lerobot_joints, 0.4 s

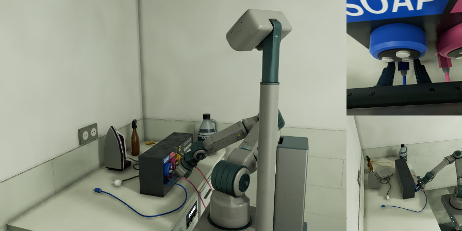R joints 113 65 76 137 74 -27 35, 407 -269 66, 63 1 -77, 2 -100 0, 36. Torso joints 586. Base. Camera -157 1057 698, 37 -91 -20, -93 -38 -2
{"j1.pos": 113.3, "j2.pos": 65.2, "j3.pos": 76.0, "j4.pos": 136.6, "j5.pos": 74.1, "j6.pos": -26.9, "j7.pos": 35.2, "grip.pos": 33, "t1.pos": 586.4, "forward.pos": 0.0, "left.pos": 0.0, "turn_left.pos": 0.0}

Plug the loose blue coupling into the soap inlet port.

{"j1.pos": 116.1, "j2.pos": 62.4, "j3.pos": 77.8, "j4.pos": 138.3, "j5.pos": 78.0, "j6.pos": -25.4, "j7.pos": 32.9, "grip.pos": 33, "t1.pos": 586.7, "forward.pos": -0.1, "left.pos": 0.0, "turn_left.pos": 0.0}
